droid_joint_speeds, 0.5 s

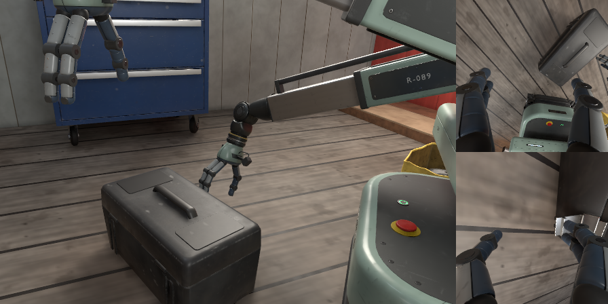R joints 13 69 224 26 -65 -86, 682 -221 97, 19 36 -91, 42 81 41, 100, tips 0 -59 146, 12 58 146, -12 58 147. L joints 9 108 234 0 -108 89, 664 267 512, 0 0 -100, 14 -99 0, 126, tips 0 75 145, 12 -74 147, -12 -74 147. Torso joints 42. Camera 300 659 613, 35 -86 -38, -92 -38 3

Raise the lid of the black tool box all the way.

[-0.04, -0.09, -0.148, 0.83, 0.15, -0.38, 0.21, 0.000, 0.000, 0.000, 0.000, 0.000, 0.000, 0.000, 0.000, 0.000, 0.00, 0.00, 0.000, 0.00, 0.00, 0.00, 0.00, 0.000, 0.000, 0.000, 0.000, 0.000, 0.000, 0.000, 0.000, 0.000, 0.000]
